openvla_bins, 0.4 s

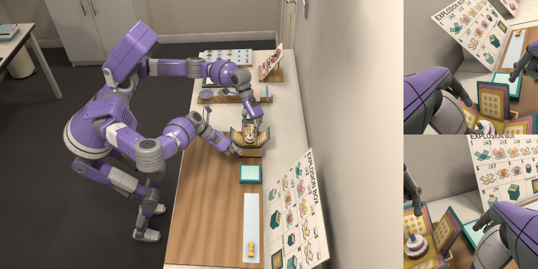R 130 53 1572, 49 33 81, 63 51 -59, 63, tips 15 -7 124, 15 100 125, 6 43 75, -10 40 66. L 210 -29 1591, -3 79 62, -60 -51 62, 26, tips 15 -18 124, 15 -75 125, 6 -44 74, -10 -40 66. Base. Camera 1269, -10 -70 -71

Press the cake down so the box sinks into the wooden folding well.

128 128 128 128 128 128 169 128 128 128 128 128 128 128 128 128 128 128 128 125 123 126 142 148 106 70 128 128 128 128 128 128 128 128 128 128 128 128 128 128 128
